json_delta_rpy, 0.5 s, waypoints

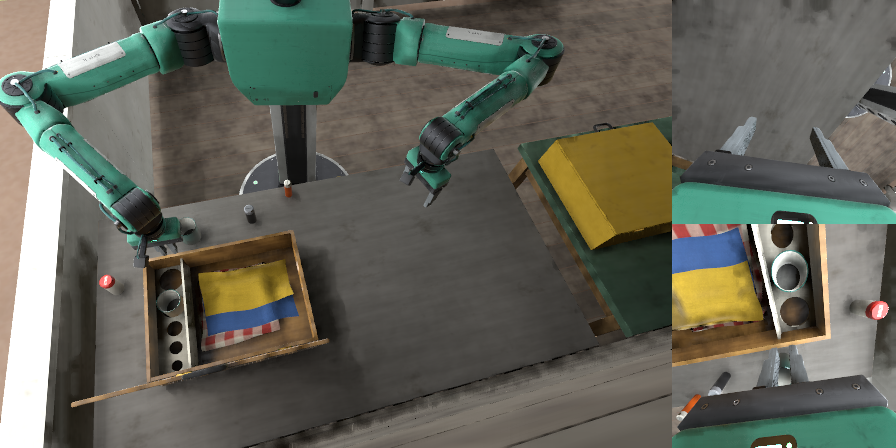R 570 -324 160, 0 -1 -100, 17 -99 1, 15. L 465 326 246, -1 0 -100, -87 -49 1, 80. Base. Camera 990 27 1092, -45 8 -89, 7 100 6

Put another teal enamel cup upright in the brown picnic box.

{"right": {"position": {"x": -109.8, "y": 10.6, "z": -0.7}, "rotation": {"roll": 0.2, "pitch": 0.5, "yaw": -0.1}}, "left": {"position": {"x": 0.1, "y": 0.1, "z": -0.3}}, "base": {"forward": 0.0, "left": -0.1, "turn_left": 0.0}}
